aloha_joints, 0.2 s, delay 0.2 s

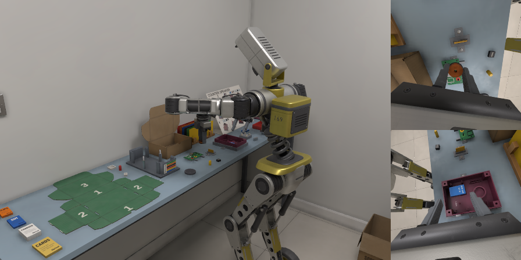R joints 69 60 -85 112 -72 59 -61, 369 -130 98, -12 61 -79, 98 20 0, 66. L joints 89 43 -102 115 -96 79 -29, 384 147 92, 0 0 -100, -98 21 0, 31. Torso joints 391. Base. Camera -900 1265 727, 73 -61 -32, -64 -77 0
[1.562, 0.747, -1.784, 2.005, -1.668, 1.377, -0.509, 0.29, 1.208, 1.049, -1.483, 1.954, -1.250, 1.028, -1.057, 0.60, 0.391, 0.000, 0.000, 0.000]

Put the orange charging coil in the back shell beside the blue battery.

[1.559, 0.424, -1.755, 1.882, -1.638, 1.385, -0.216, 0.00, 1.314, 1.185, -1.536, 1.935, -1.319, 1.189, -1.119, 0.63, 0.391, 0.000, 0.000, 0.000]
